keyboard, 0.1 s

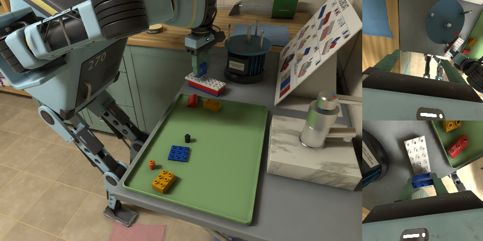R 49 401 774, 0 100 0, -65 0 -76, 47. L 168 175 956, 0 100 0, -41 0 -91, 110. Camera 475, -3 63 77, 100 5 0

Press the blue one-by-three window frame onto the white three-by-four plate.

R> f2 x10
